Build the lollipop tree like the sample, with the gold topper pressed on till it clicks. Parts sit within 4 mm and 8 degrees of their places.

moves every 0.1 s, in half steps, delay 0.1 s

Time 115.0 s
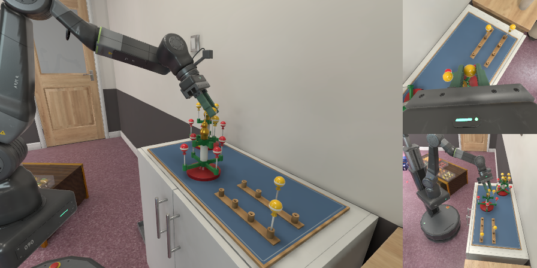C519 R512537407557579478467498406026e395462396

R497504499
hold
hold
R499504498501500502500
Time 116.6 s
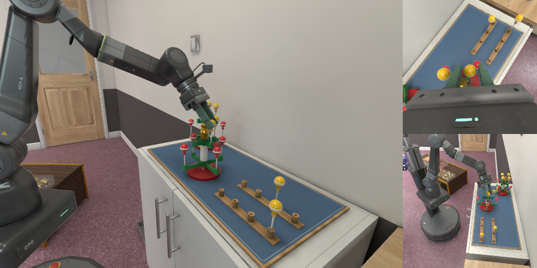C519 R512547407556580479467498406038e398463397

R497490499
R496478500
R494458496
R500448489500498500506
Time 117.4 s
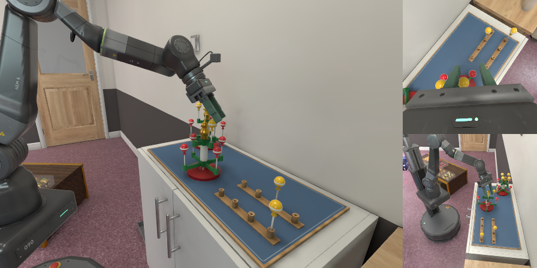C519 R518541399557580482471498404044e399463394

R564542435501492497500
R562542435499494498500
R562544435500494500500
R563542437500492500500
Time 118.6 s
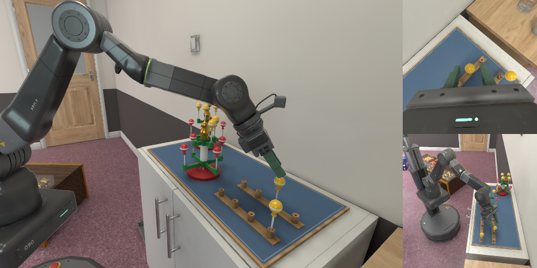C519 R552564366559580491485500401044e432482383

hold
hold
R498502501
R501510502
R503522503
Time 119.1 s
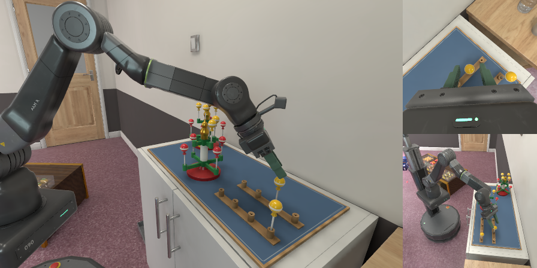C519 R552564366559580490485500401044e432483383

R505530502502500499500
R506534500
R507532497
R506524498
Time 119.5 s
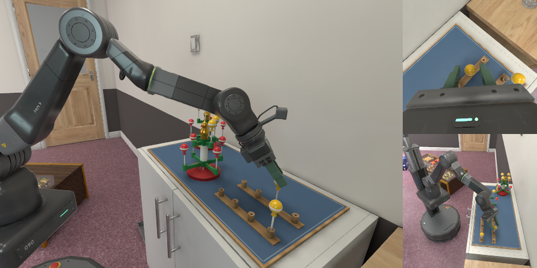C519 R554571366559580491485500401044e435485383

R503514501
R500504500
hold
R497500499500500500478
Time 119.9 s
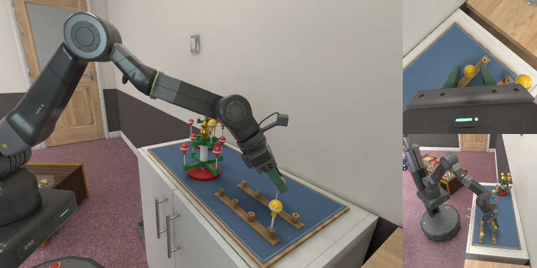C519 R555574366560580491485500401044e437487383

hold
hold
hold
hold
hold
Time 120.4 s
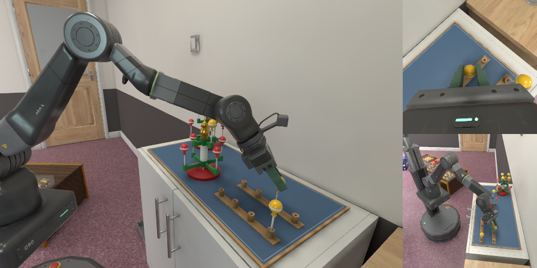C519 R555574366559580491485500401026e437487383

hold
hold
R498488501
R498474501
R498450501
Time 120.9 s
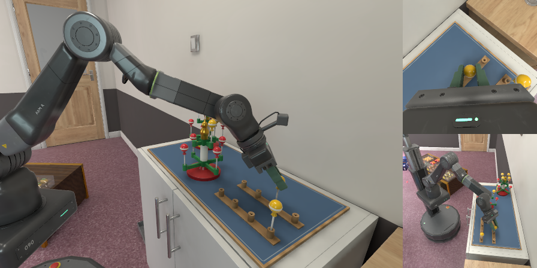C519 R555573366559580491485500401025e437487383

R498430501
R492410506500502500500
R485400515
R471400529499504498500
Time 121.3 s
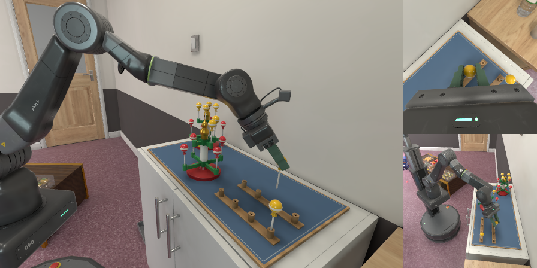C519 R554557367559580491484500401025e433483383

R460410540499508498500
R449426554498510501500
R439440562498510501500
R435448568500510500500
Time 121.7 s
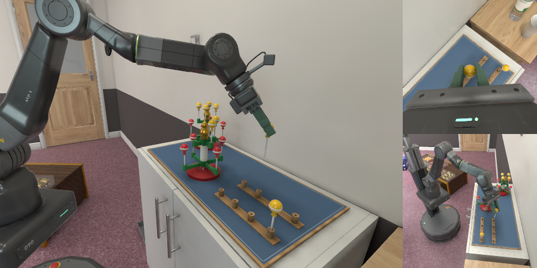C519 R545539377559580486478499402025e422474387

R431454569500510500500
R432458571500510500500
R432458571499512498500
R432456571499512498500
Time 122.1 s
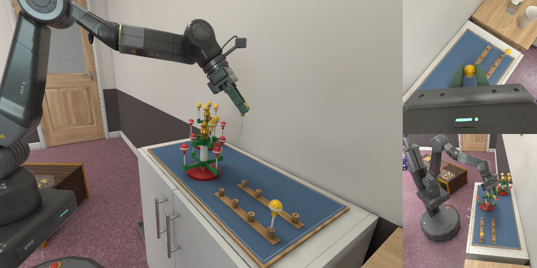C519 R531530392558579482471499404025e408467392

R432456571500510500500
R431458569500510500500
R429464570500512500500
R428480573500512500500
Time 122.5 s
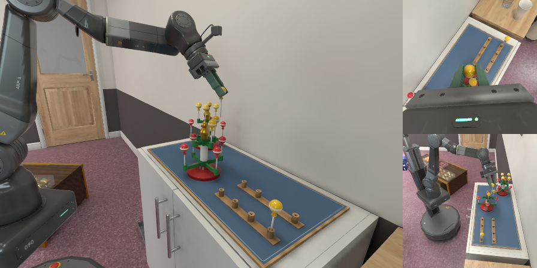C519 R516521408557578476463499407025e397462396

R430500572500512500500
R442538559500510500500
R457568544500506500500
R476582525
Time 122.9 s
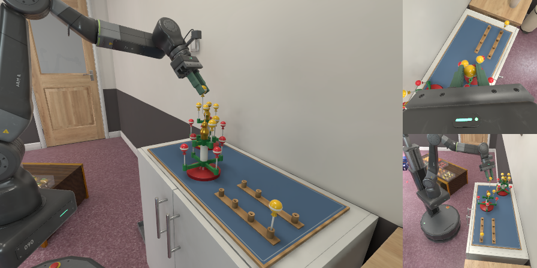C519 R503525422555578471455499410025e390461399

R489574509500502500500
R496554500
R497532499
R497514497
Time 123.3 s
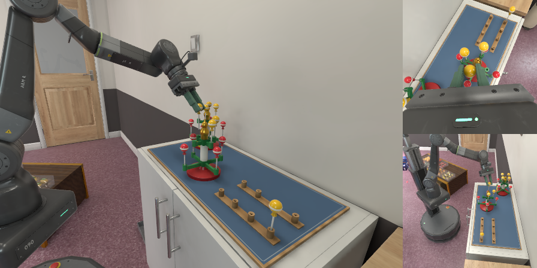C519 R501539425555578470454499411025e392462402

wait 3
R499498498
hold
hold
R498498496
hold
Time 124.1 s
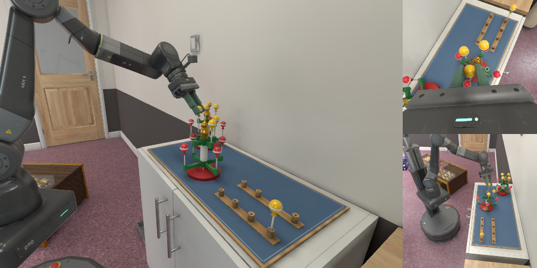C519 R501540424555578471454499411025e393462403

R499498498
hold
hold
R498504496501500502500
R498510496
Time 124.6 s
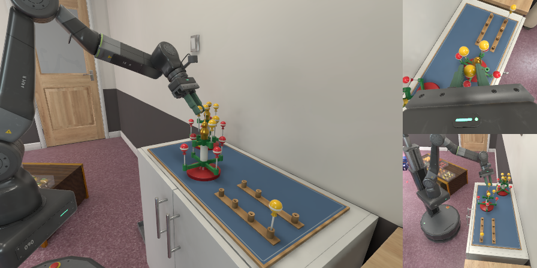C519 R501540424555578471454499411025e393462403

R499514498503500501500
R497516499
R497518497
R497520497
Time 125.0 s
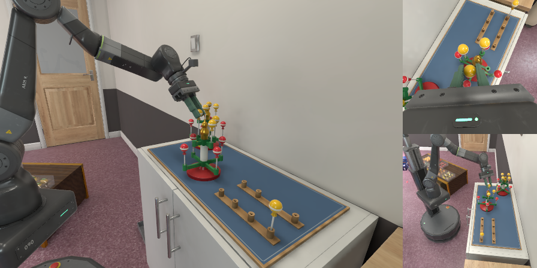C519 R501543424554579472454499411025e394463403

R499518498
R499514498500500500513
hold
R497502499
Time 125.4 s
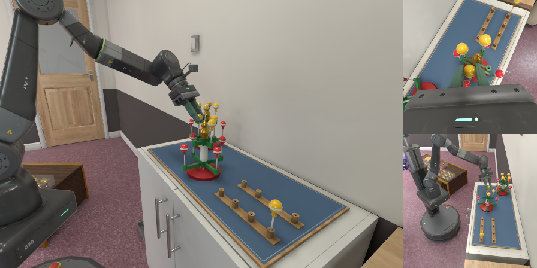C519 R501547424554579471454499411029e395463404

hold
hold
hold
R497488499
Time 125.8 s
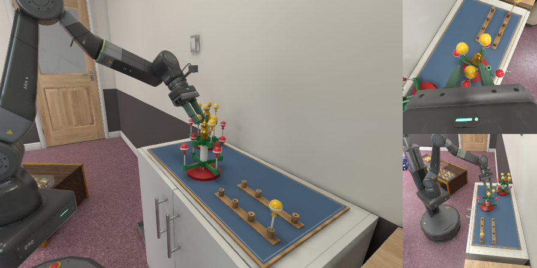C519 R501547424554579471454499411038e395463404

R496474500
R493452499
R494434492500498500506
R506428467500496500500
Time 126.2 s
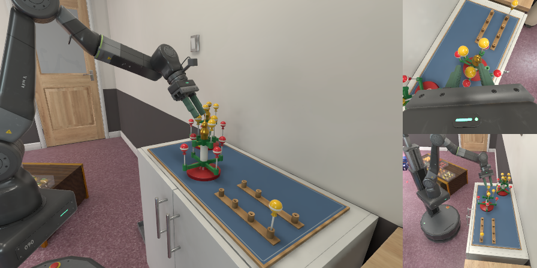C519 R501540424554579472455499411038e393462403

R521438440500494500500
R534472419500494500500
R541508412501492502500
R544532408501492502500
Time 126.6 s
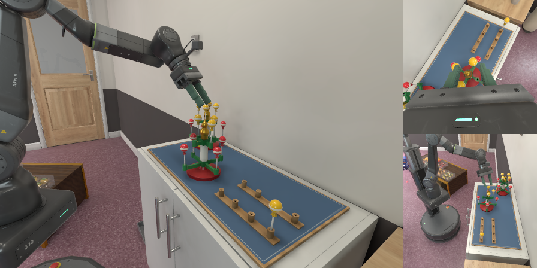C519 R506531411555579474459499409044e390460397

R543538411500492500500
R541540412500492500500
R543538411500492500500
R543538411500492500500
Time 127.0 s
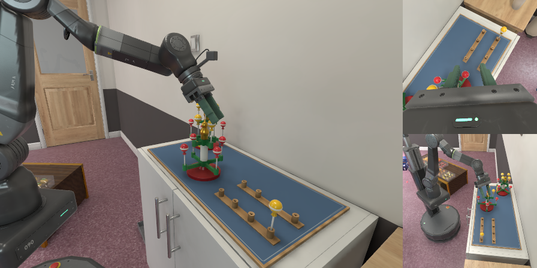C519 R515540392556580478465499406044e396462392

R542540413500492500500
R542538413500492500500
R544538413500492500500
R543538411500494500500
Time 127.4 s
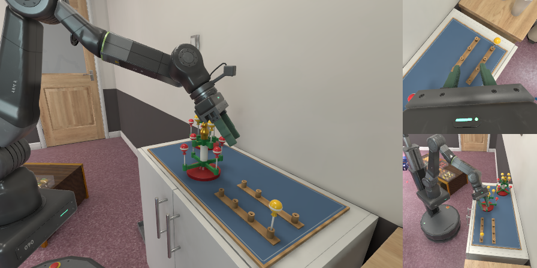C519 R525548373557580482471499404044e406465387

R541540412500494500500
R542538413502492499500
R541536416500492500500
R536532425499494498500
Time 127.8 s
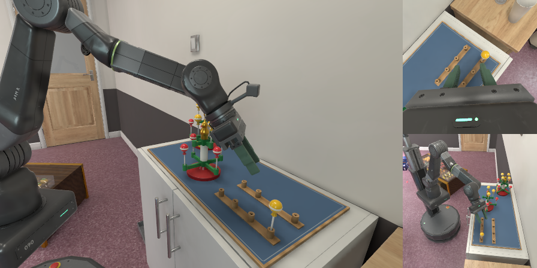C519 R535557354557581486476500403044e417471380

R531528438500494500500
R520518455500496500500
R512510471
R504502490
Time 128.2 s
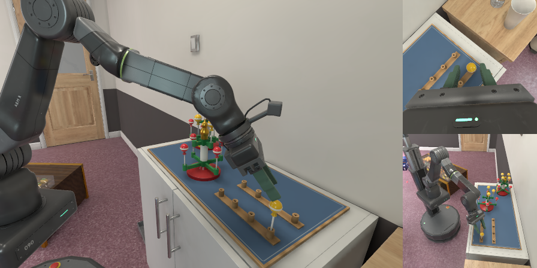C519 R541563342558581488480500402044e426477373

hold
R498498501
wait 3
R496498502
hold
hold
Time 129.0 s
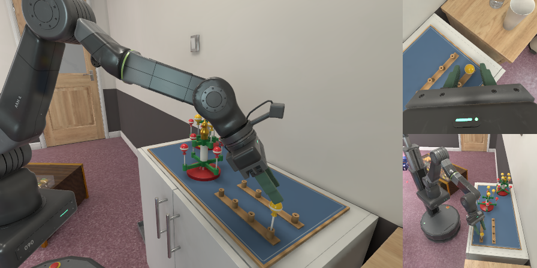C519 R541563341558581488479500402044e426478373

hold
R499504503
R501510502500498500500
R503522503
R504530500
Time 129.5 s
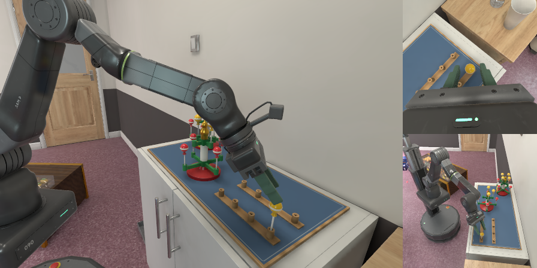C519 R541564342558581488480500402044e427478373

R507536501
R508534499
R506524500
R502514499
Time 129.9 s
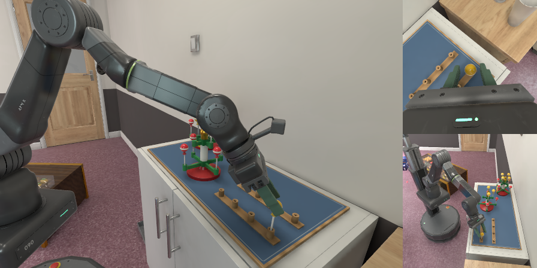C519 R543572342558581488480500402044e431481373

hold
R497500499
R498498501502500499478
R498500501
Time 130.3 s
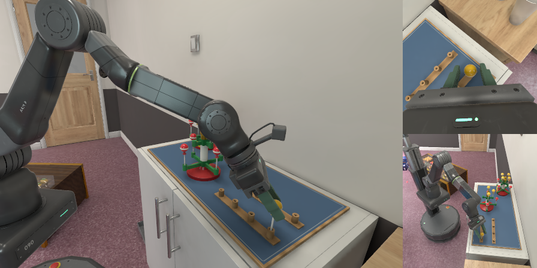C519 R544574342558581488480500402044e432482372

hold
hold
hold
hold
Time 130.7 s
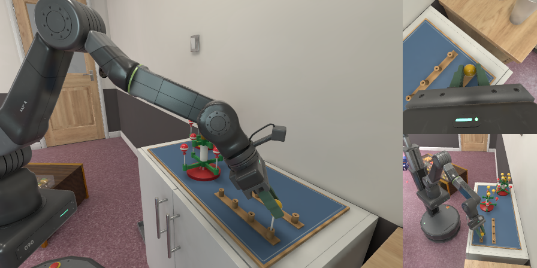C519 R544574342558581489480500402026e432482372

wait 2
R498488501
R498474501
R498452501
R495434504
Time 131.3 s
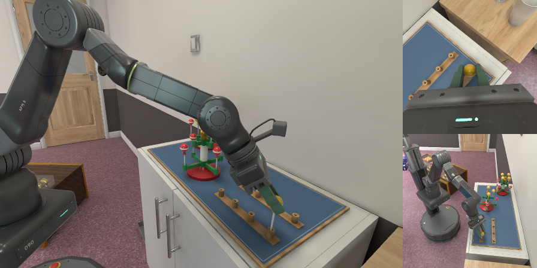C519 R544570342558581489480500402026e431481372

R481428527500496500500
R464434554497492499500
R451450574497490499500
R446464583500488500500
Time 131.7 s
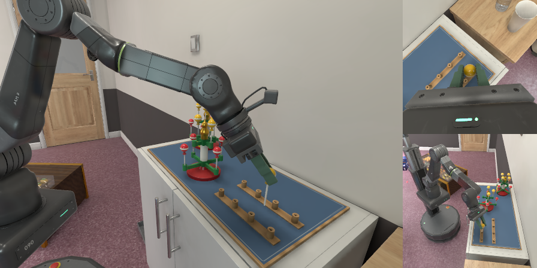C519 R539557349559580490484499401026e423475375

R443470586500488500500
R441470587500488500500
R441470587500488500500
R443472586500488500500
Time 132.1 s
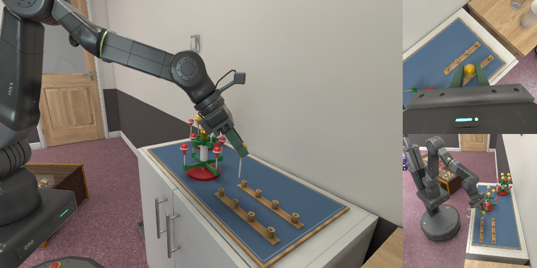C519 R527550368560580495492499400026e409467381

R443472586500488500500
R441472587500486500500
R440472585502486499500
R440472585500488500500
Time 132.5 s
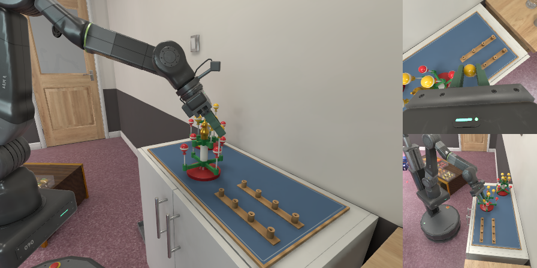C519 R515544387560580500502499400026e396461386

R441470587500488500500
R444472586500488500500
R451480574500490500500
R458490561500490500500
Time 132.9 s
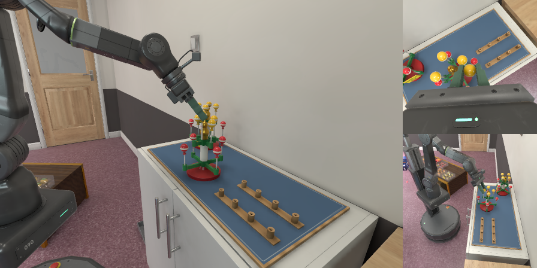C519 R503538405560579505510498401026e384458388

R474502537
R488514513
R496514502
hold
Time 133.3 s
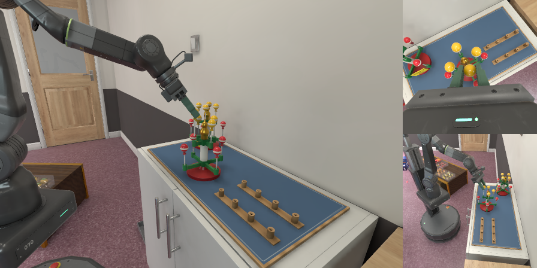C519 R498540412560580507514498401026e380457388

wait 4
R501500497
hold
hold
hold
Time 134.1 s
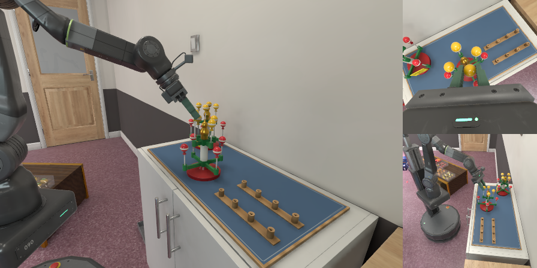C519 R498540412560580507514498401026e381457388

R497502497502500499500
R495506498504500500500
R495510498
R497514499
R500518500
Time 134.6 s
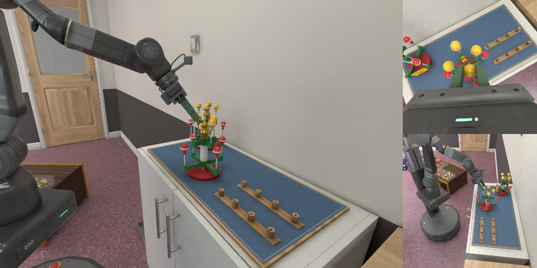C519 R498542411560579509514500401026e381457388

R500518500
R499518498
R499516498502500499512
R499510498
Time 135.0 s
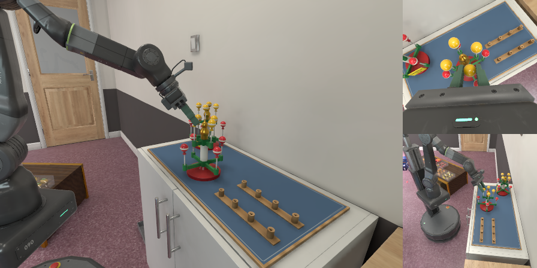C519 R498546412560580509514500401026e383457389

hold
hold
hold
hold
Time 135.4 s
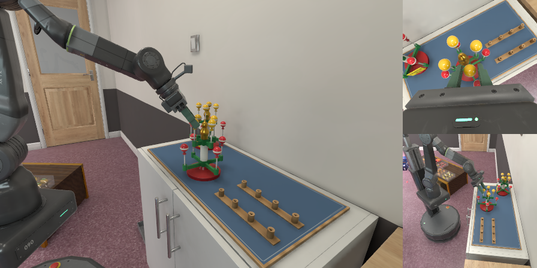C519 R498547411560579509514501401038e383458389

hold
hold
R493492499
R488482496
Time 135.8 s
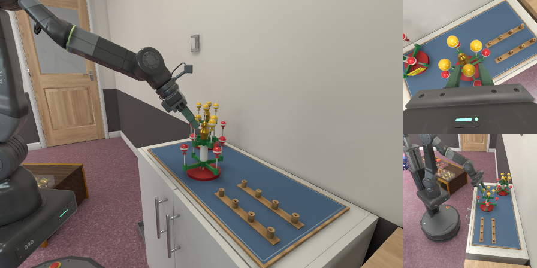C519 R498547411560579509514501401038e383457389

R476468495
R465456493500500500540
R448448489500500500540
R434446486500500500540
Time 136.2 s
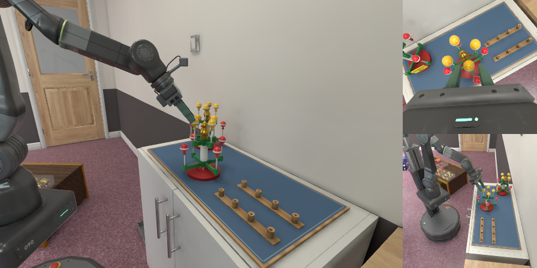C519 R494541411560579509514501401038e377456387

R424444484500500500540
R426446483500500500540
R436454485500500500540
R450462488498500501540
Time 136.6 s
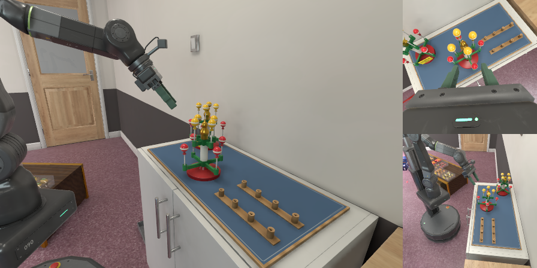C519 R479529408561579509514501401061e359454379

R466474492499500503532
R481484495
R491494499
hold
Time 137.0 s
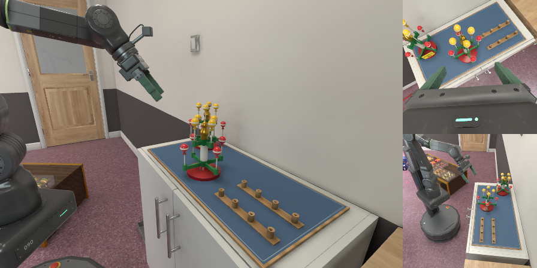C519 R470523406560579509514501401110e350455374

hold
hold
hold
hold
